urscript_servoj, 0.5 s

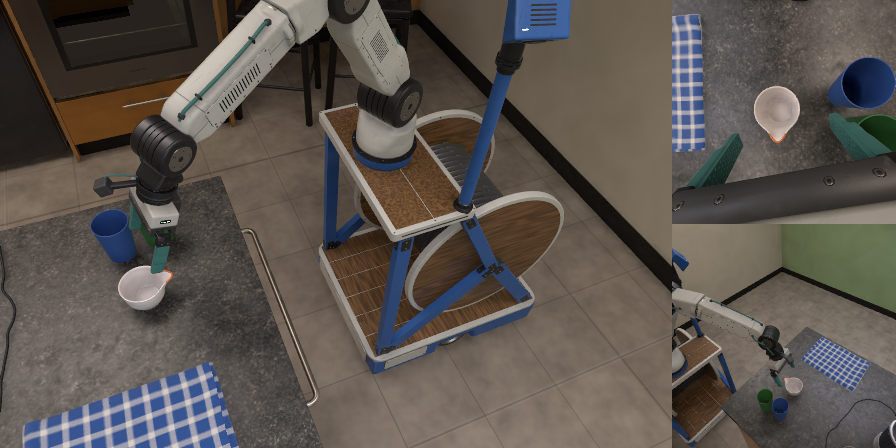R joints -26 26 86 -8 48 -159, 893 267 142, 36 6 -93, 17 -99 0, 110. Camera 816 959 938, -26 -59 -77, -93 38 3
servoj([-0.4566, 0.4611, 1.4954, -0.1450, 0.8292, -2.7794])
rq_move(0)

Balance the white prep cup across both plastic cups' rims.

servoj([-0.4598, 0.5484, 1.4742, -0.1262, 0.7559, -2.8275])
